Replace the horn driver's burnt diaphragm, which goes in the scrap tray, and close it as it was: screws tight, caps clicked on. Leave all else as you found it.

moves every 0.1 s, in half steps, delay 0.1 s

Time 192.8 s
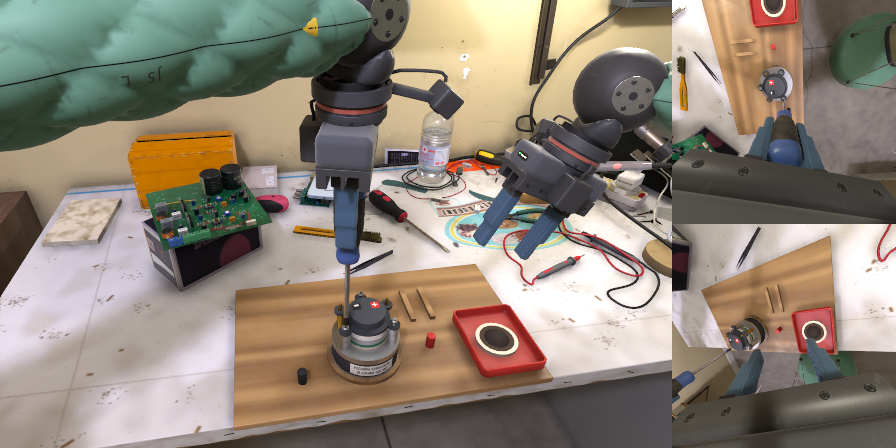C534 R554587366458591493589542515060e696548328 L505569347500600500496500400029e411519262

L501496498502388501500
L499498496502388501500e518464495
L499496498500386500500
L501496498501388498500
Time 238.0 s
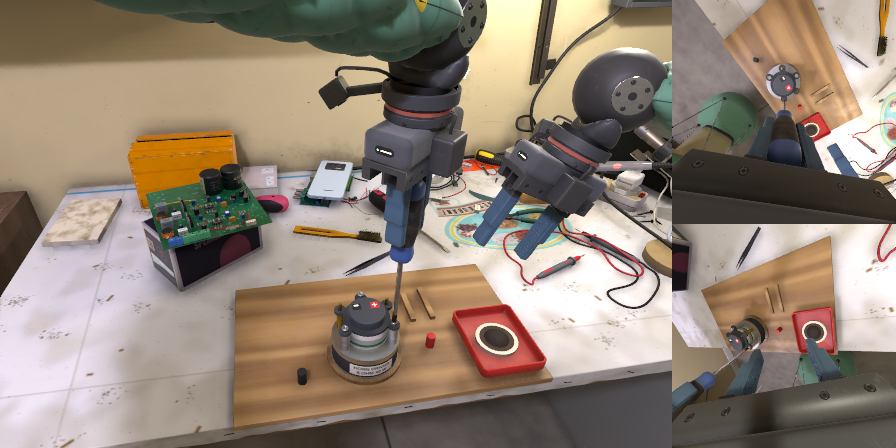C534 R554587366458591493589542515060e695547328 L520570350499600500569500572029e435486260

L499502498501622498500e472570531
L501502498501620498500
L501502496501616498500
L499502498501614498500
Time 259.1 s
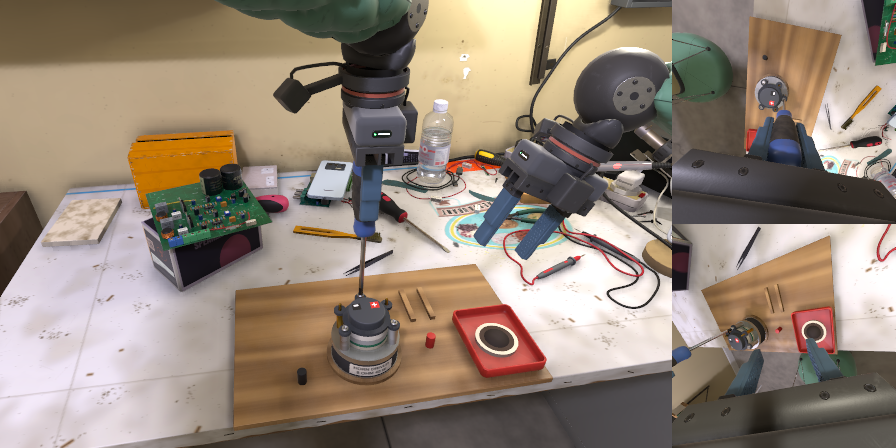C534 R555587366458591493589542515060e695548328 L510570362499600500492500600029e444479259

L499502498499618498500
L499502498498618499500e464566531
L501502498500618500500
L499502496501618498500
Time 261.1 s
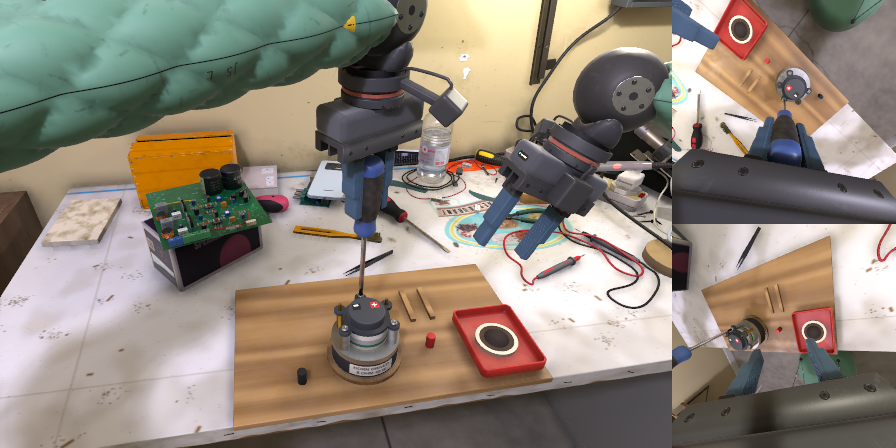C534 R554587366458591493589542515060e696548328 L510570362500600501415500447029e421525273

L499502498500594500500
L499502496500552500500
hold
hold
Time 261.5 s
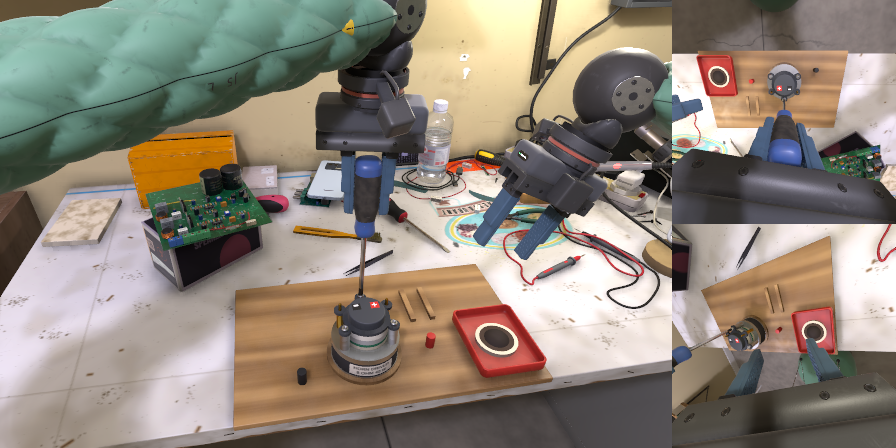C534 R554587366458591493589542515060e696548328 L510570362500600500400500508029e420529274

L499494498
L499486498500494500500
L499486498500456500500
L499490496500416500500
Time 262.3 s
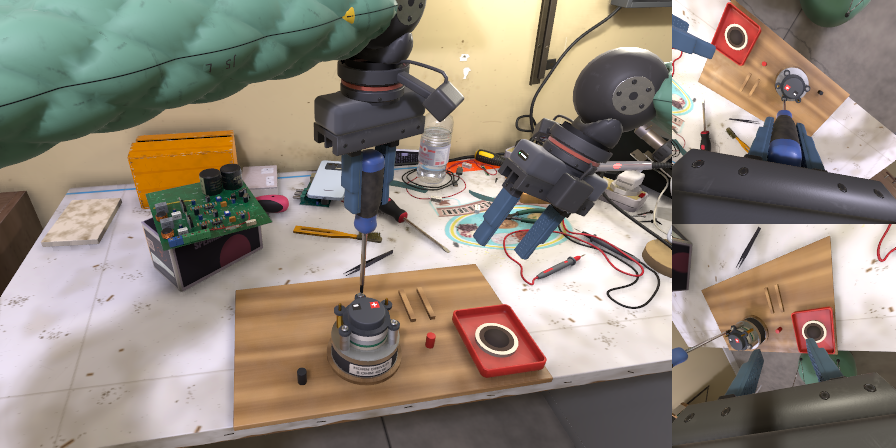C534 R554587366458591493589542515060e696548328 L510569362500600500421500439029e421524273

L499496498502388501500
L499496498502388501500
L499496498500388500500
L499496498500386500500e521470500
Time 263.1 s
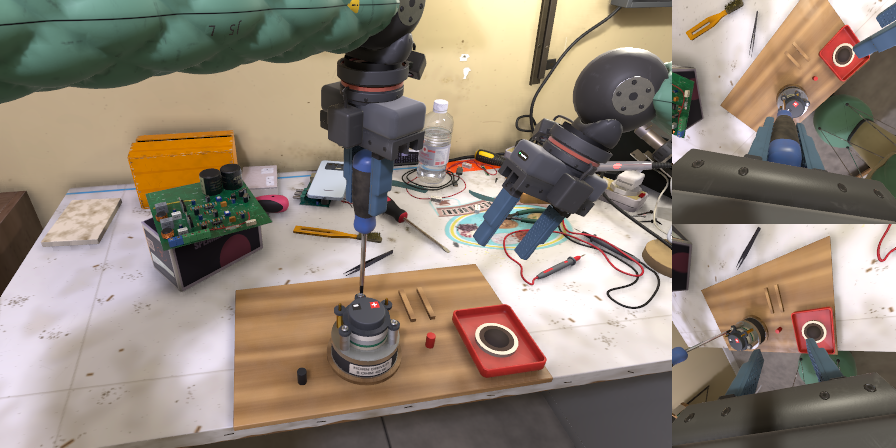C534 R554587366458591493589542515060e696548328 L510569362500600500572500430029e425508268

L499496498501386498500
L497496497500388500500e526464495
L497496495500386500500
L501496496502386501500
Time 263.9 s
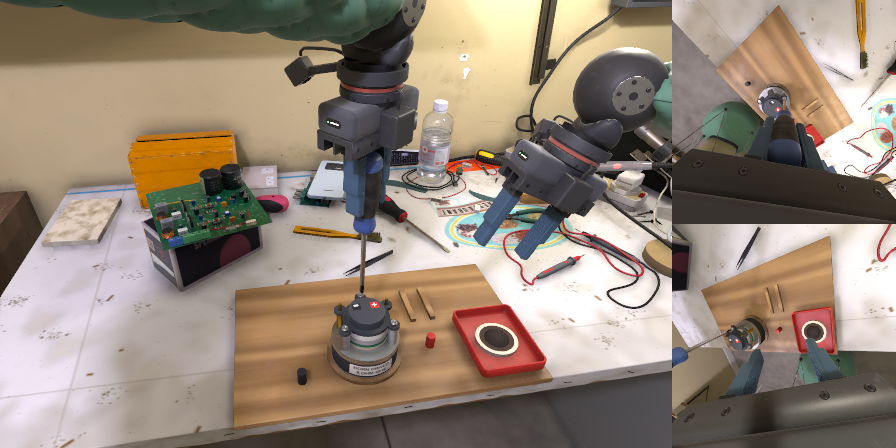C534 R554587366458591493589542515060e696548328 L510569362500600500559500581029e436488262

L499504496500394500500
L499504498500436500500
L499504498500490500500
L499502498500552500500
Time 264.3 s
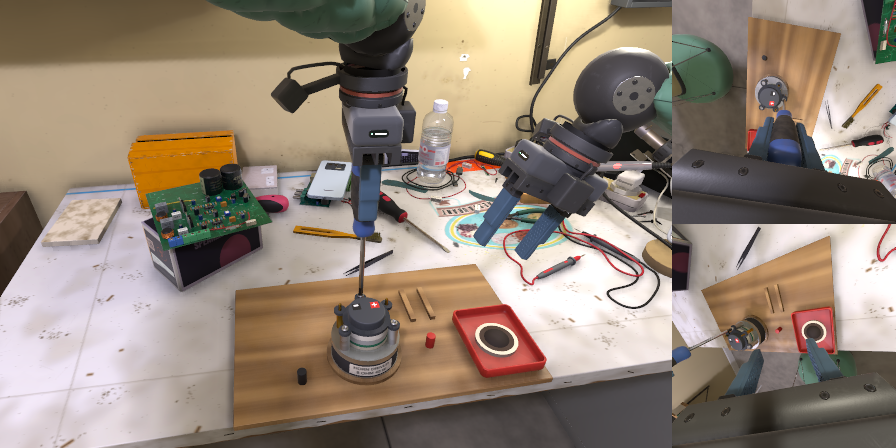C534 R554587366458591493589542515060e695548328 L510570362500600500489500599029e443479259

L499502498500598500500e468556530
L499502498500618500500
L499502498499622498500
L499502498499622498500e466568532
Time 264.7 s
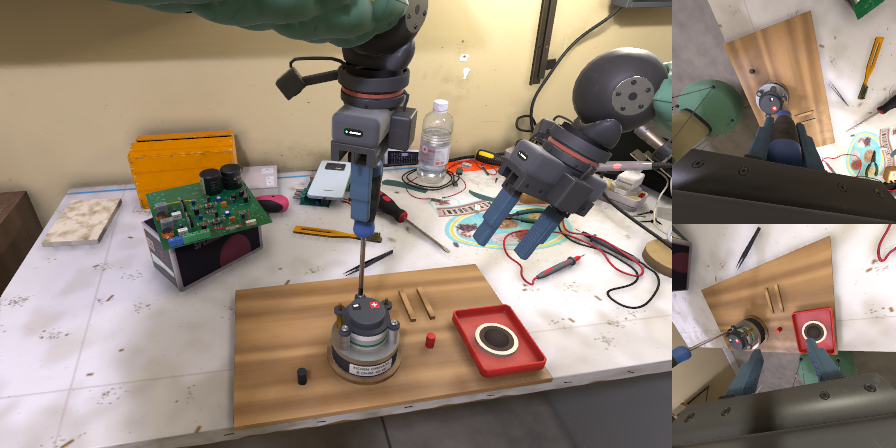C534 R554587366458591493589542515060e695548328 L510570362499600500546500589029e437486261

L499502498501618498500
L499502496501618498500
L499502498499616498500
L499502498498614499500e484560526
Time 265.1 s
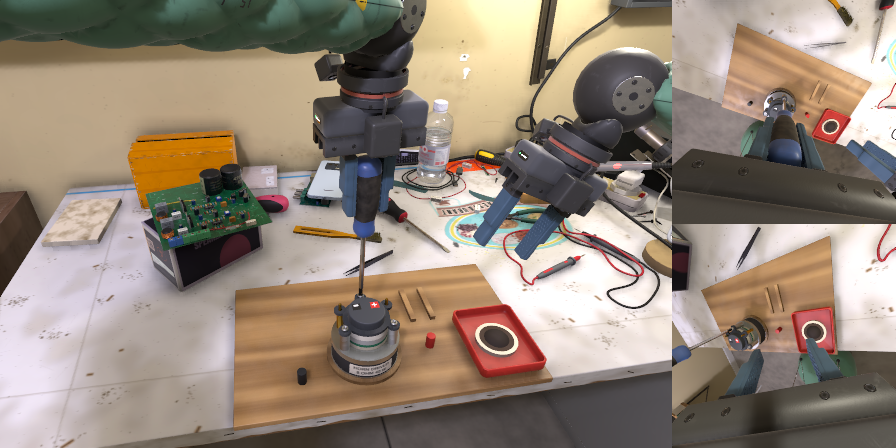C534 R554587366458591493589542515060e696548328 L510570362499600501598501520029e430497265

L499502498498614499500
L499502496498614499500
L499502498498614499500e489556524
L499502498499614498500
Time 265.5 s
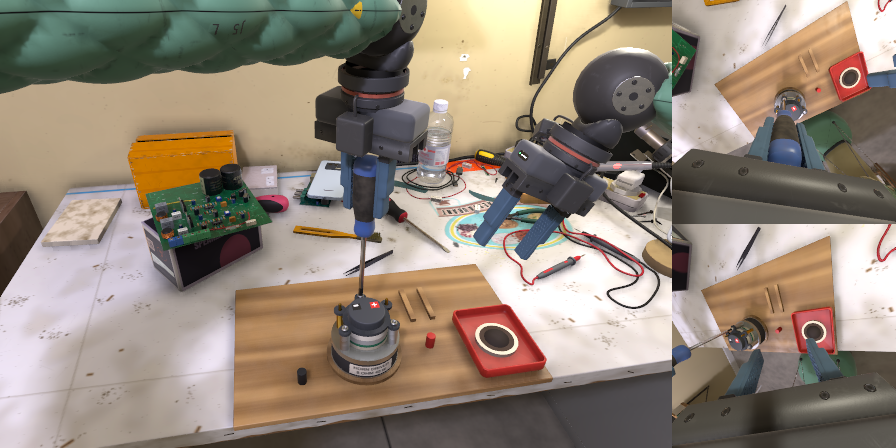C534 R554587366458591493589542515060e696548328 L510570362499600500579501439029e425508268

L499502496498614499500
L499502496500614500500e498548520
L499502498500614500500
L499502498498614499500
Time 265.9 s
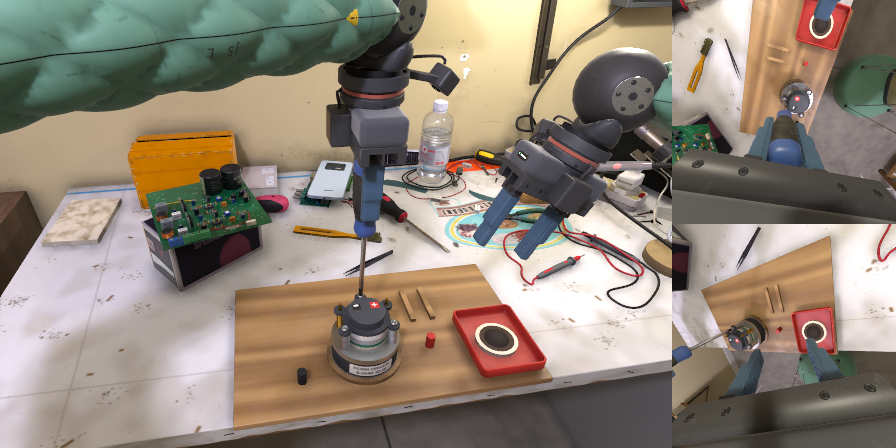C534 R554587366458591493589542515060e696548328 L510570362500600501507501400029e422516270

L499502498498614499500
L499502496500614500500e501540517
L499502496500614500500
L499502498500612500500
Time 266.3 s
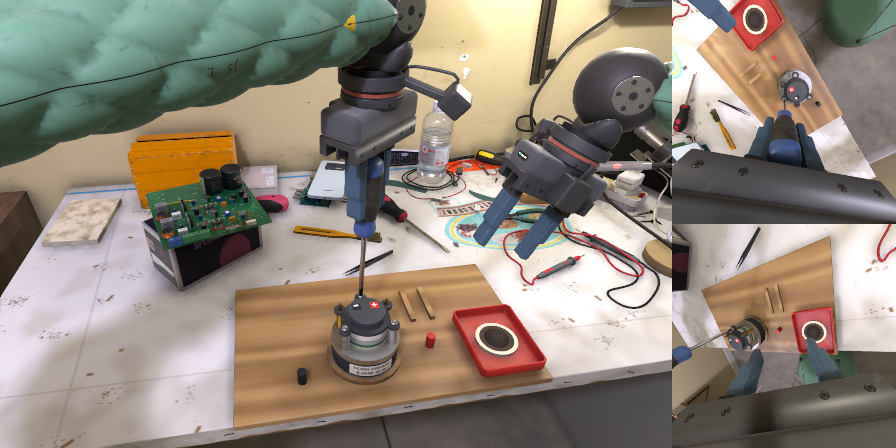C534 R554587366458591493589542515060e695548328 L510570362500600500429500430029e421523272

L499502498498610499500
L499502498498596499500e504532514
L499502496500554500500
hold
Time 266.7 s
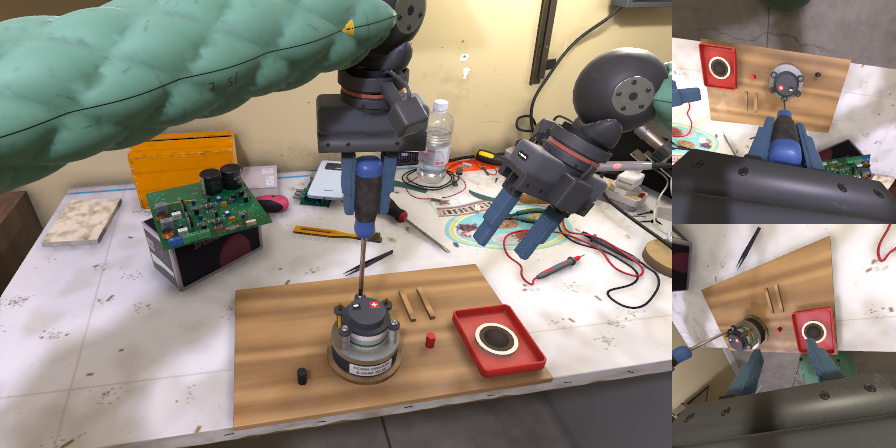C534 R554587366458591493589542515060e696548328 L510570362500600500400500501029e420529274

hold
hold
L499494498
L499486498500494500500
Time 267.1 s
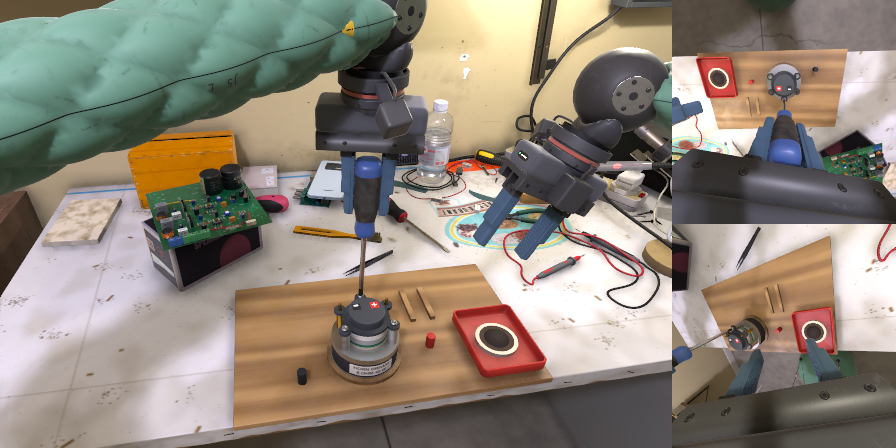C534 R554587366458591493589542515060e696548328 L510570362500600500400500509029e420529274

L499486498500456500500
L499490496500416500500
L501494496501396498500e510480501
L499496498501388498500
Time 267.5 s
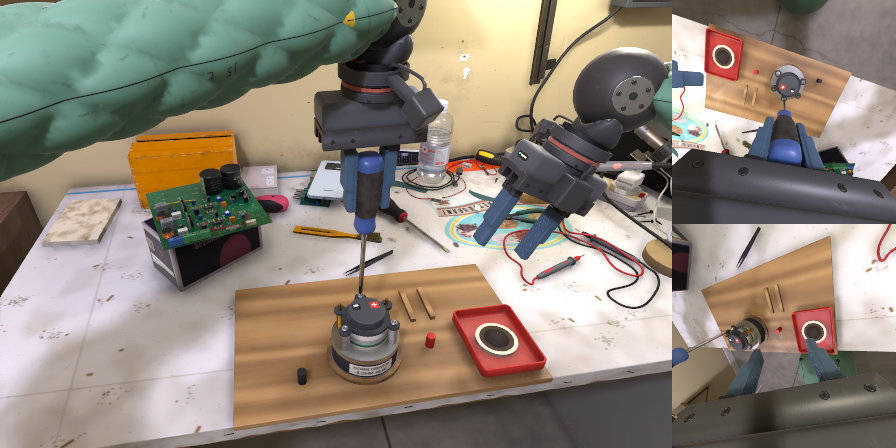C534 R554587366458591493589542515060e696548328 L510569362500600500406500467029e421527274

L498496499500386500500
L499498498500390500500e515476500
L499496498502390501500
L499496498502390501500
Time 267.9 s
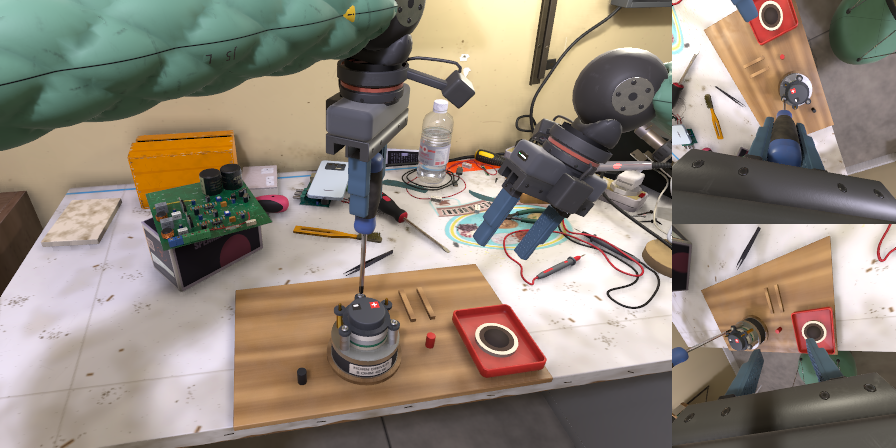C534 R554587366458591493589542515060e696548328 L510569362500600500463500407029e422520272

L499496498500386500500e517472499
L499496498500388500500
L499494498500388500500
L499496496500388500500
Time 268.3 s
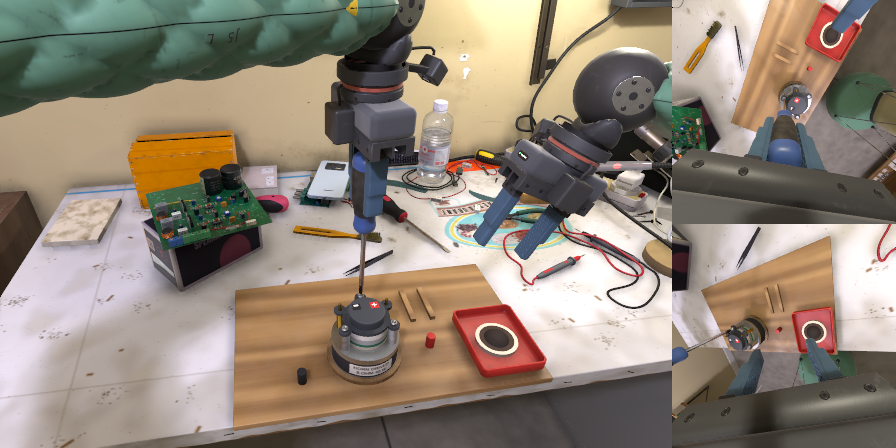C534 R554587366458591493589542515060e696548328 L510569362500600500546500411029e424512269

L499496496502390501500e522466496
L499496498502390501500
L499496496500390500500
L497496497500388500500e528464498
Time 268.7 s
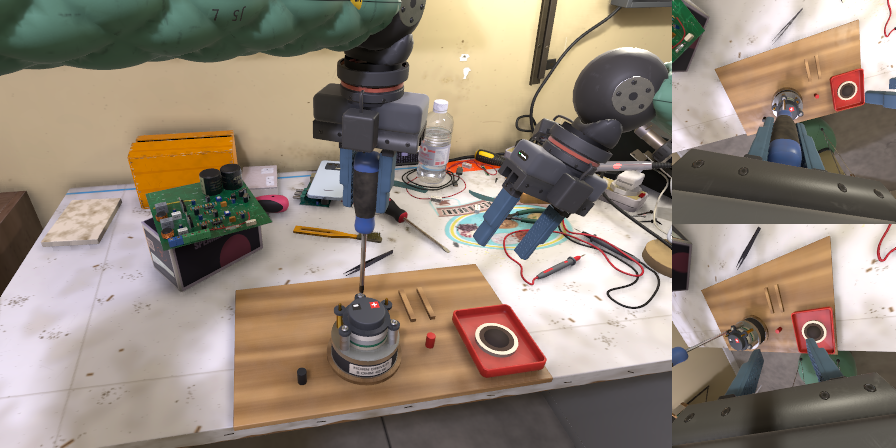C534 R554587366458591493589542515060e696548328 L510569362500600500597500475029e427503267

L499496498502386501500
L499496496502386501500
L499498496500384500500e539462495
L499496498500380500500
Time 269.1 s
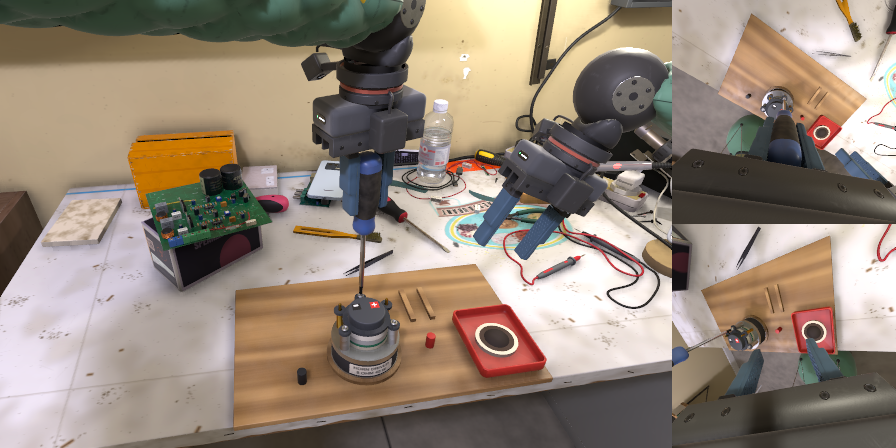C534 R554587366458591493589542515060e696547328 L510569362500600500581500558029e432494264

L501498496500382500500
L501500496500382500500
L499502498500394500500e551462498
L499504498502438501500
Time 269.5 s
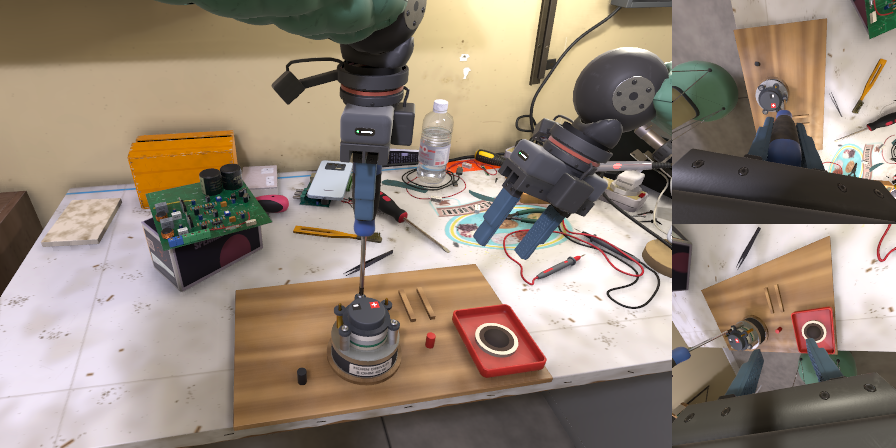C534 R554587366458591493589542515060e695548328 L510570362500600500506500600029e440482260

L501504496502492501500
L499502498500552500500
L496502499498598499500
L496502499499614498500
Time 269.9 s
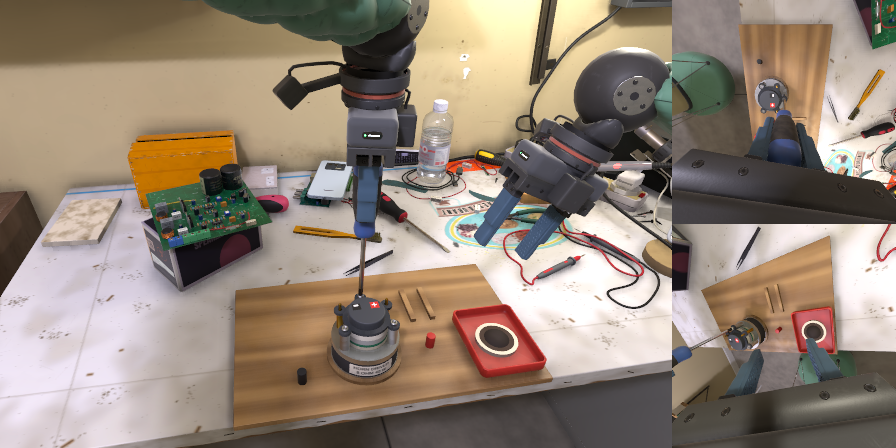C534 R554587366458591493589542515060e695547328 L510570362499600500516500599029e442480260

L499502498501618498500
L499502496501620498500e468566530
L501502496500620500500
L499502498499618498500
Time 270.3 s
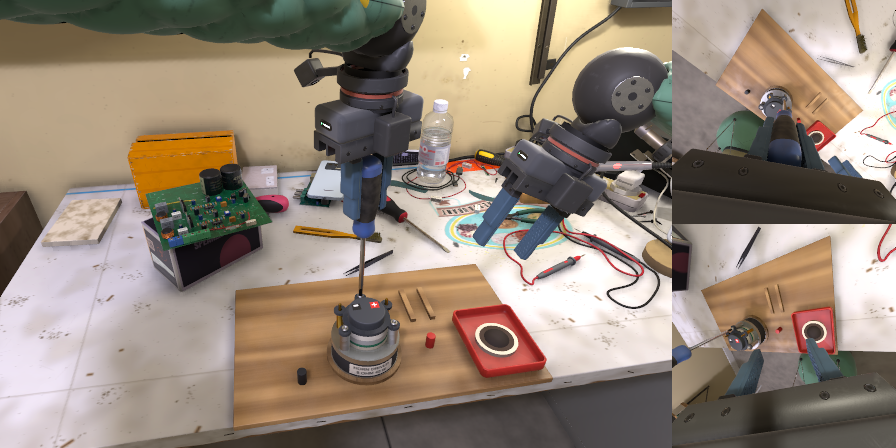C534 R554587366458591493589542515060e695548328 L510570362499600500586500551029e433492263

L499502498499618498500
L499502498499616498500e482560526
L499502496499614498500
L499502496498614499500
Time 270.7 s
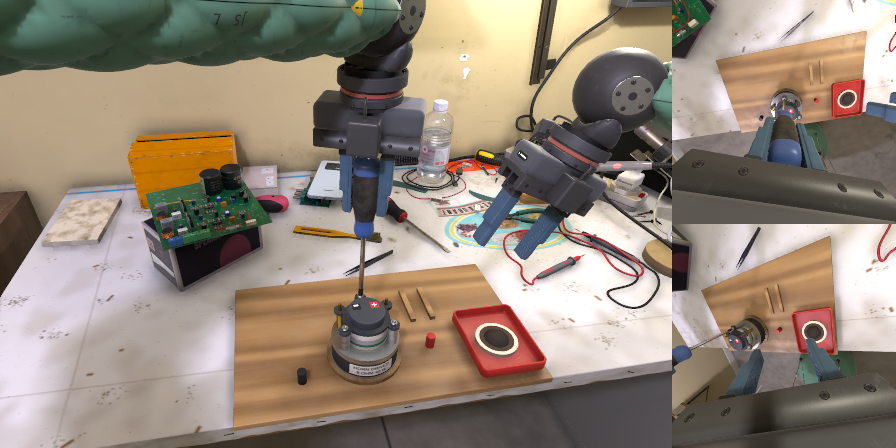C534 R554587366458591493589542515060e695548328 L510570362500600500595501468029e427503267

L499502498498616499500
L499502498498614499500e493554523
L499502498499614498500
L499502496498614499500
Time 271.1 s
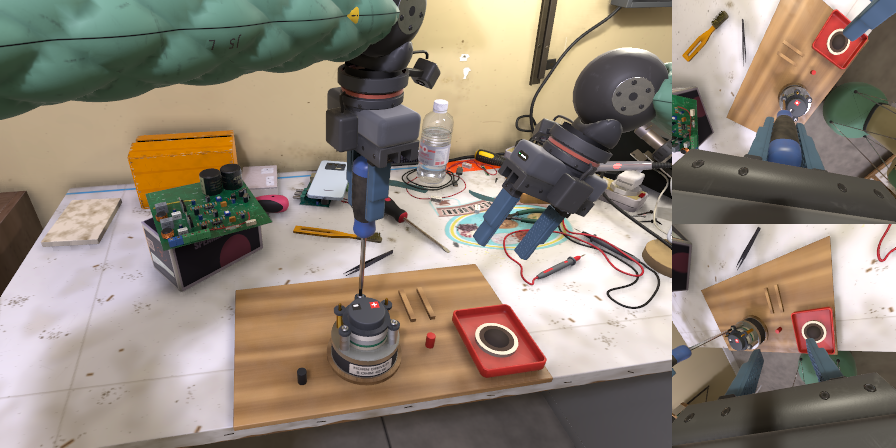C534 R554587366458591493589542515060e696548328 L510570362500600500537500407029e424512269

L499502496500612500500e498546520
L499502496500612500500
L499502498498614499500
L499502498498616499500e503544520
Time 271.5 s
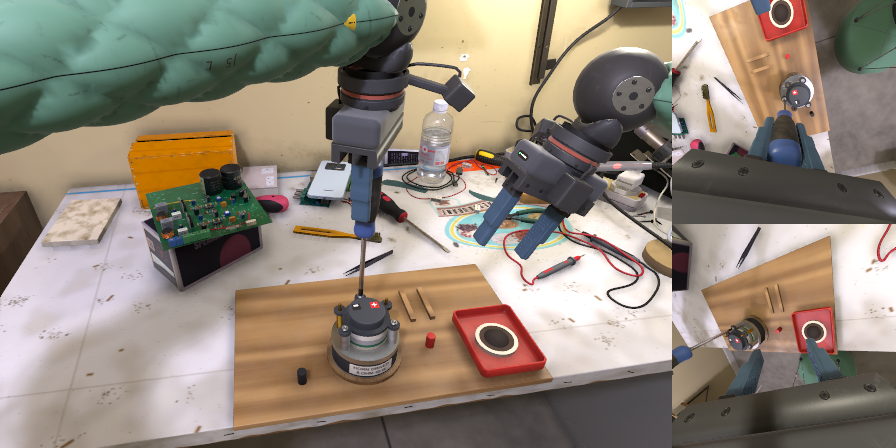C534 R554587366458591493589542515060e696548328 L510570362500600501455500411029e421520271

L499502498498614499500
L499502496500612500500
L499502496500610500500
L499502498500594500500e506530514
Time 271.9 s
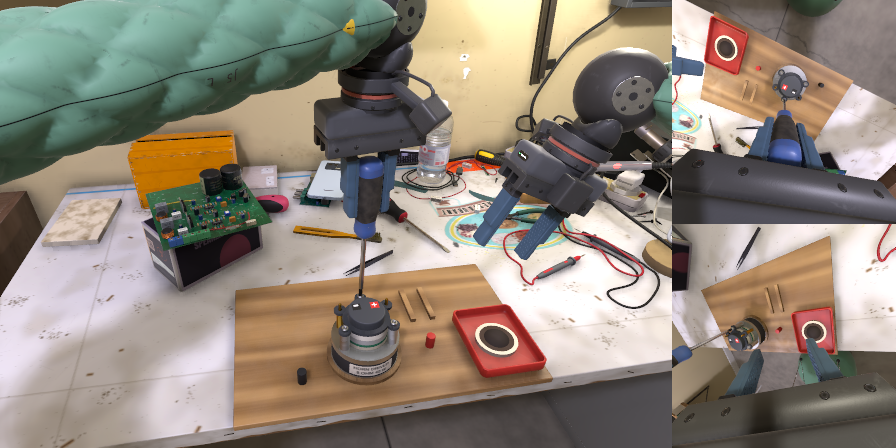C534 R554587366458591493589542515060e696548328 L510570362500600500403500475029e420527273

L499502498500556500500
hold
L499502498500504500500
hold
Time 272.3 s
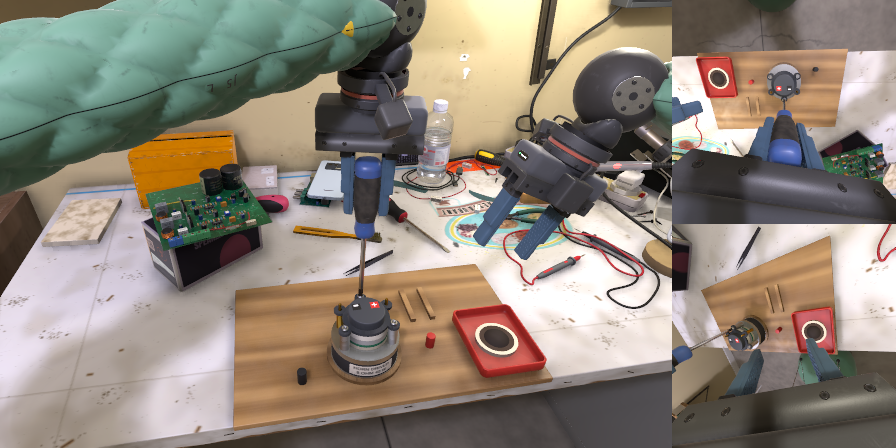C534 R554587366458591493589542515060e696548328 L510570362500600500400500509029e420529274

hold
L499494498
L499486498500492500500
L499486496500452500500
L501490496500412500500
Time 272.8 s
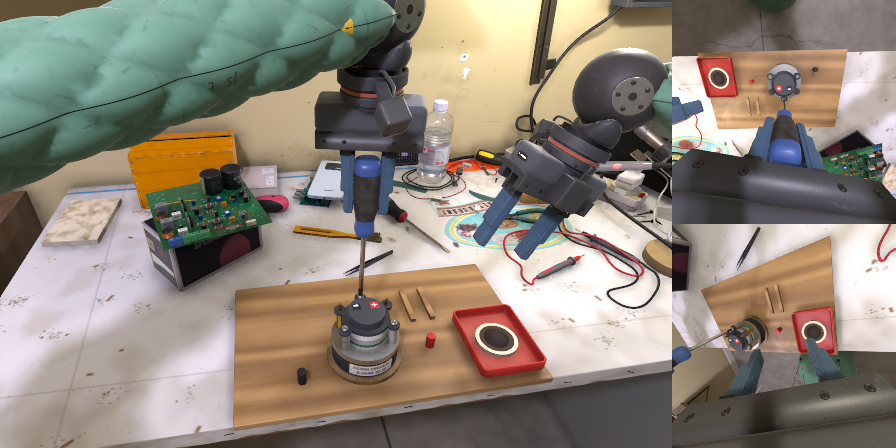C534 R554587366458591493589542515060e696548328 L510570362500600500400500507029e420529274

L501494498500392500500e512478502
L499496498500388500500
L499496498502390501500
L499498498502388501500e513476500
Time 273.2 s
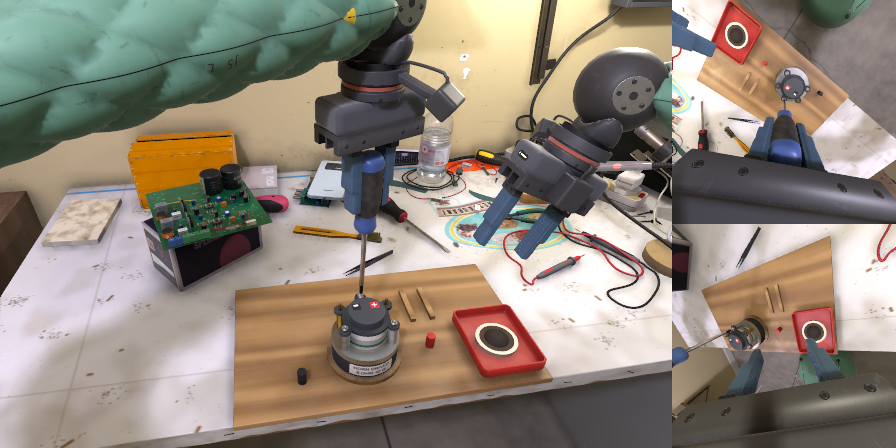C534 R554587366458591493589542515060e696548328 L510569362500600499422500437029e421523273

L499496498501388498500
L499496498501388498500
L497496497500386500500e519470499
L499496496500388500500
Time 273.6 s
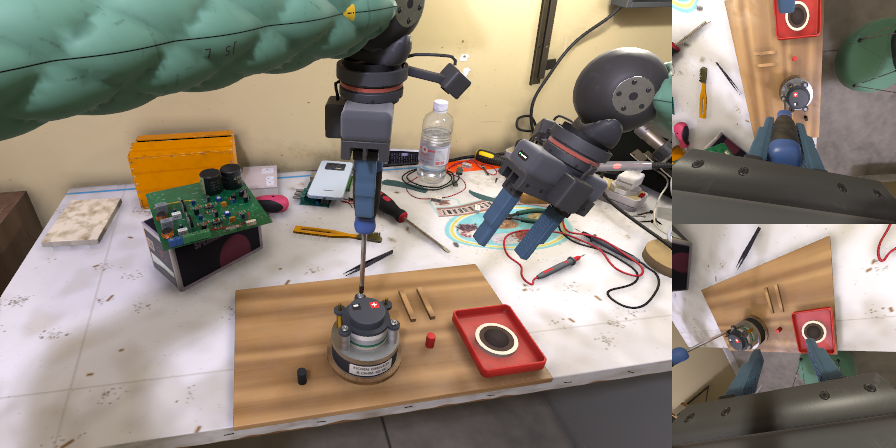C534 R554587366458591493589542515060e696547328 L510569362500600500497500400029e422517271

L499494498502388501500
L499496498502390501500
L499496498500386500500e524466497
L499496496500390500500
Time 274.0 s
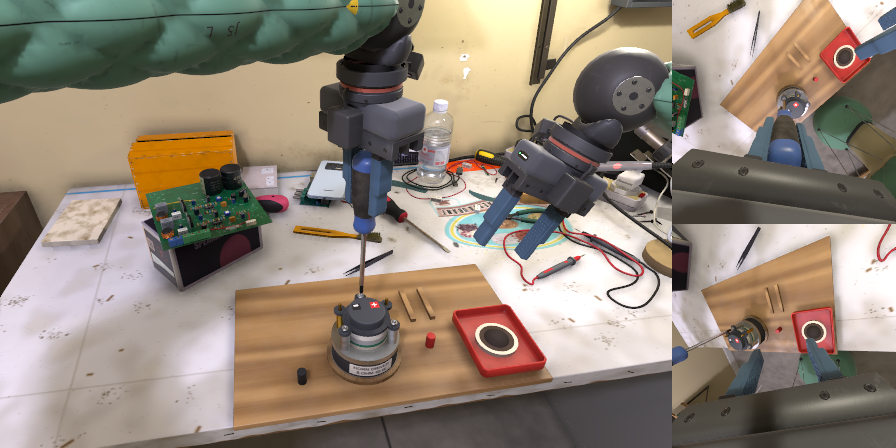C534 R554587366458591493589542515060e696548328 L510569362500600500573500432029e425508268

L499496496500386500500
L499496496500388500500e528464498
L497496497500386500500
L499496498502388501500
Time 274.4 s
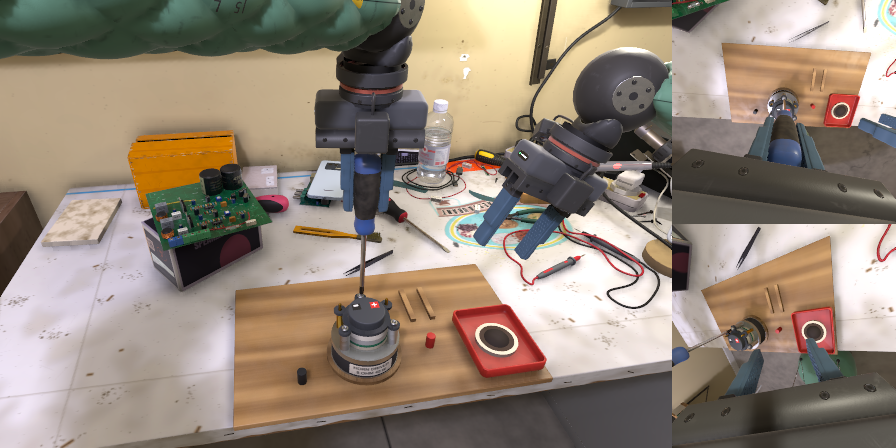C534 R554587366458591493589542515060e696548328 L510569362500600500599500511029e429498265

L501498496500384500500e541460495
L501496496500382500500
L499498498500382500500
L499500498500384500500
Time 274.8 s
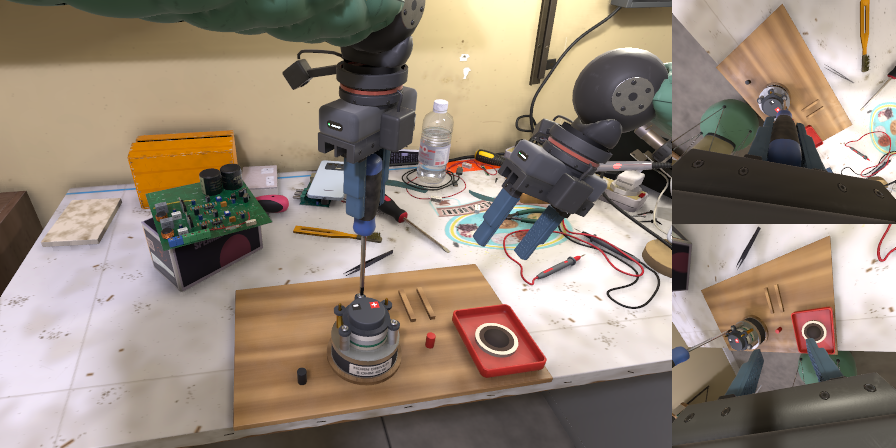C534 R554587366458591493589542515060e696548328 L510569362500600500555500584029e436487261

L499504498500396500500
L499504498500444500500
L499504496500496500500
L499502498500554500500e487532521
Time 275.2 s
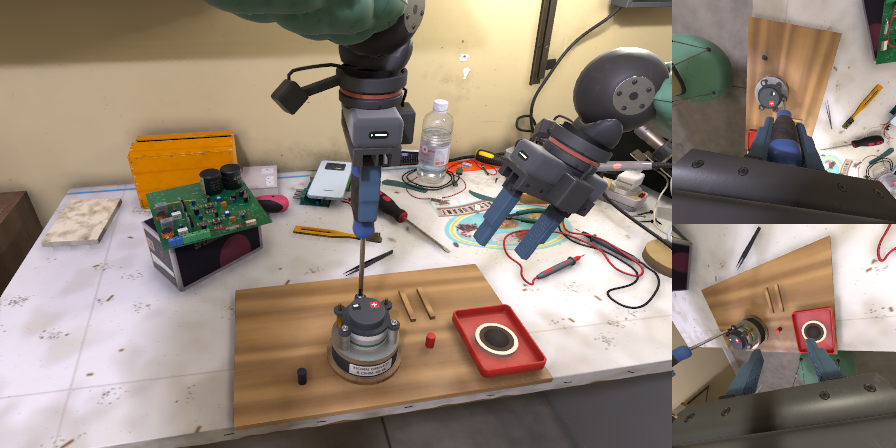C534 R554587366458591493589542515060e695548328 L510570362500600500489500599029e443479259

L499502498500594500500
L499502498500610500500
L499502498501612498500
L499502498499612498500
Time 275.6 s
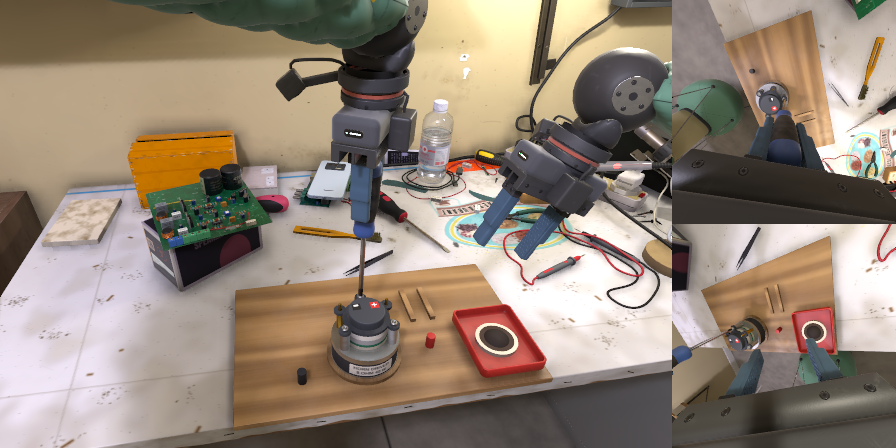C534 R554587366458591493589542515060e695548328 L510570362499600500545500589029e438486261

L499504498501614498500e472562529
L499504498501614498500
L499504498501612498500
L499504498498612499500
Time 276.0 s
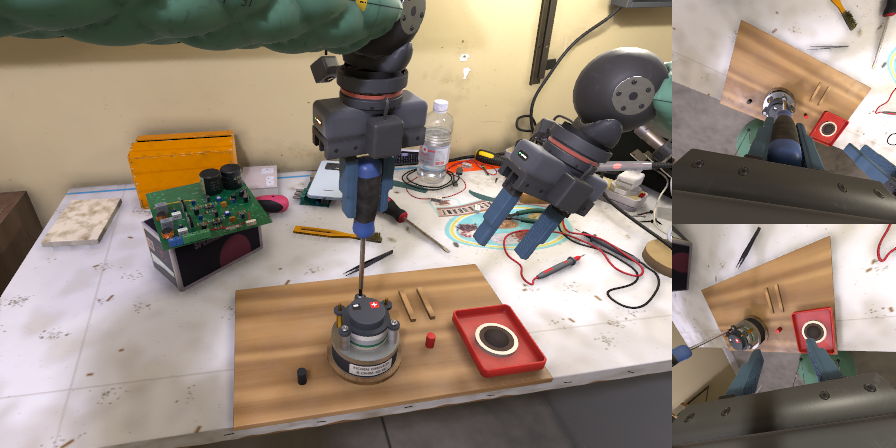C534 R554587366458591493589542515060e696548328 L510570362499600500597500526029e430496265

L499504498498612499500
L499504498499612498500e487556523
L499506498499614498500
L499506496500614500500
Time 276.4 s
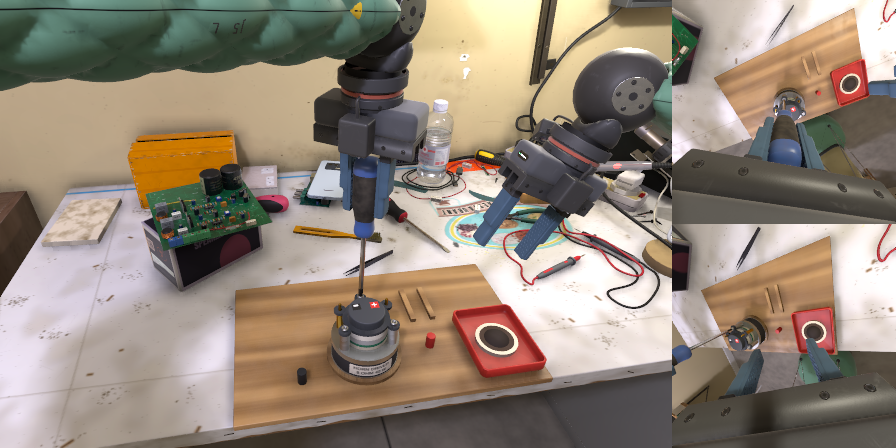C534 R554587366458591493589542515060e695548328 L510570362500600500584500446029e426506268

L499506496500612500500
L499506498498614499500e494552521
L499506498498602499500
L499506498498562499500
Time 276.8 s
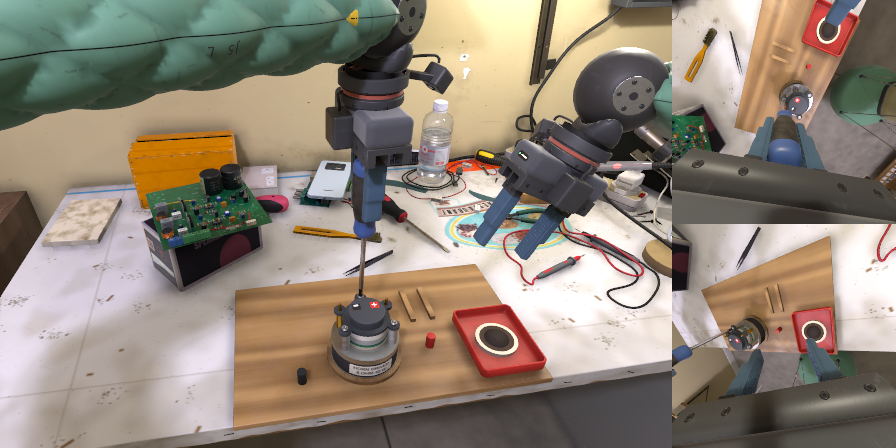C534 R554587366458591493589542515060e695548328 L510570362500600500518501402029e423515270

hold
hold
L499502496500502500500
R499496498500498500490 L499498496500496500500
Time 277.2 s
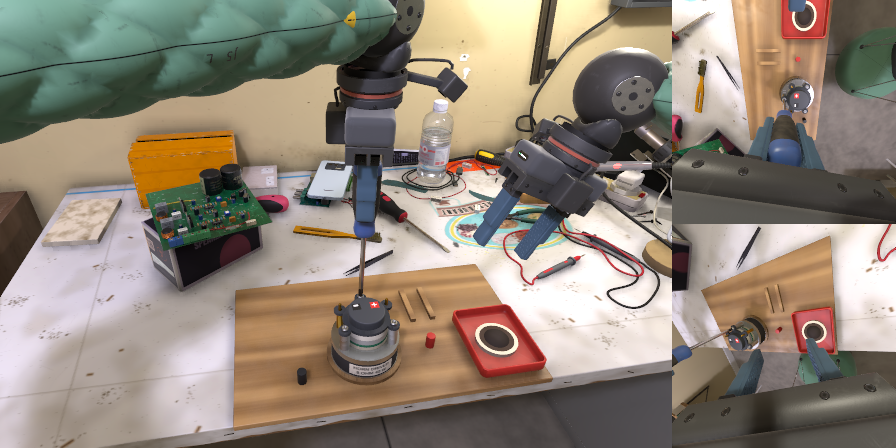C534 R554587366458591493589542515060e695548328 L510570362500600500494500400029e422517271

R496494501504494501500 L499492496500496500500
R489490503507486504500 L499486496
R480484504512474508500 L499472496
R474478509518464510500 L499462498501496498500
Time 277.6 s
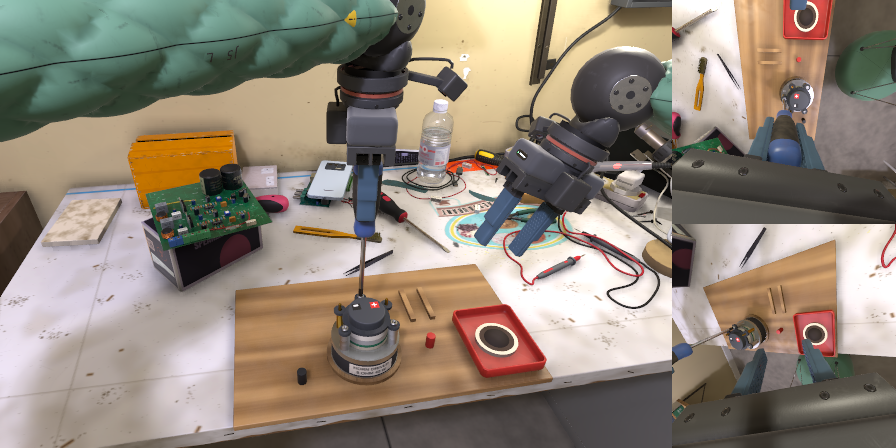C534 R553587367457590493588543521050e695547328 L510570362500600500496500400029e422517271

R469474514521456513500e478484518 L501466502500478492500
R466474515523454515500 L502476507500458485500
R464474514523454513500 L501488511500442479500e494510500
R466476515525456514500 L502494515497430474500e488516498
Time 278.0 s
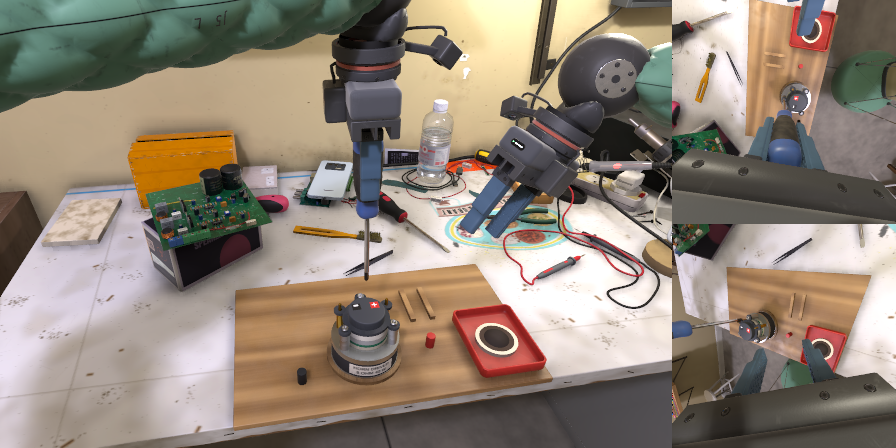C534 R547582370451587491572545553050e691545331 L511564363506600500513500401029e422515270

R467474513527456514500 L502496515492422471500e485522500
R467474513527456514500 L504498516488422469500e485522500
R466474515527458514500 L506502514486426471500e487526502
R466474515529458515500 L506508516482428470500e484534504
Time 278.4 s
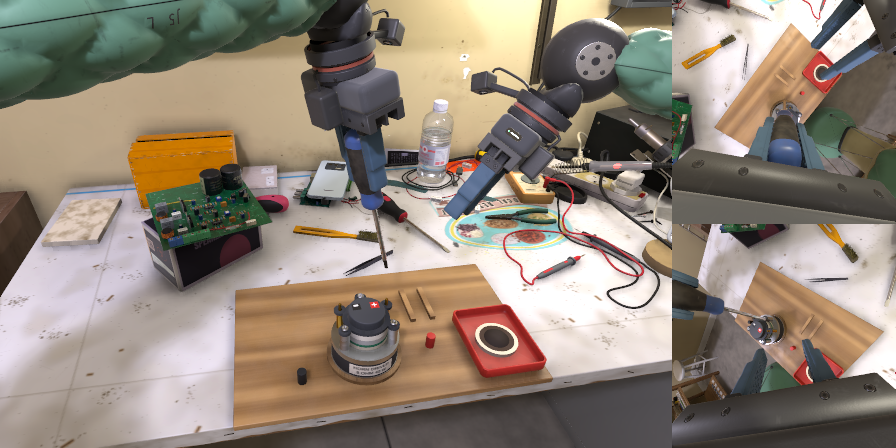C534 R540577373446583490544538581050e687544335 L511564367525597504562487423029e417517267

R464474514529458515500 L506518516481434467500e484542506
R465476513529458515500 L507528519479440467500
R467474513531460515500 L509540519477446464500
R467476513531462515500 L511550520478452462500
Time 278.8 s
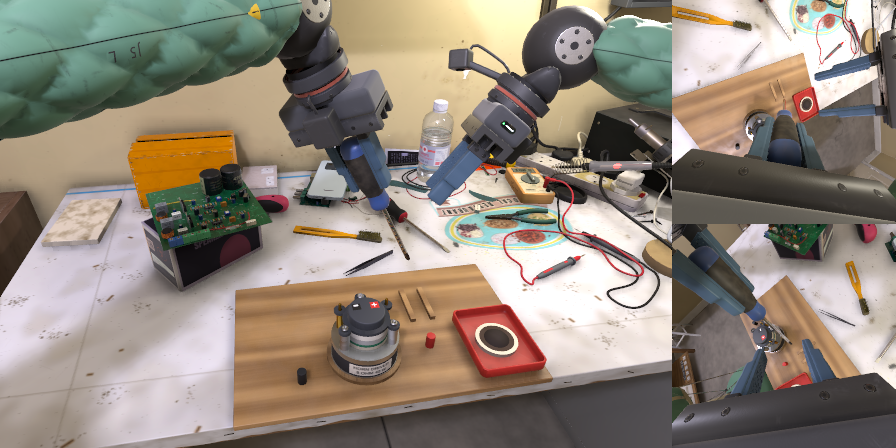C534 R532572377440579489512522597050e682543338 L513568372545589507585460466029e413523266

R464488510525468514500 L511556520477458464500
R463502504518476510500 L511554518477464466500
R463516497513486506500 L509542513481472473500
R466528494e469498520 L507522506491484483500
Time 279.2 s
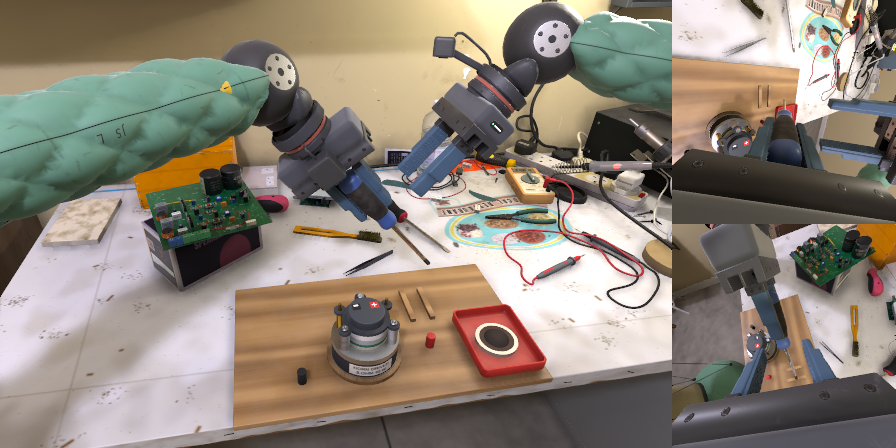C534 R524570380435575488486503599050e677544342 L515580377565576511576435503029e408539266

R475524493502498501500 L504508501496492493500
R483514493 L501500496499498498500
R493506496
hold
